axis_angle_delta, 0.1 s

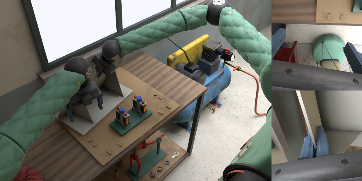R 918 -74 252, 50 6 -87, -86 -9 -50, 3. L 697 174 325, 2 -1 -100, -26 -97 0, 110. Camera 85 550 1050, 51 -55 -66, -74 -67 -1

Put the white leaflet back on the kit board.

right position: -0.1 -0.1 -0.9; rotation: -0.03 -0.64 0.77 0.1; gripper: 0.0
left position: -0.1 0.0 0.0
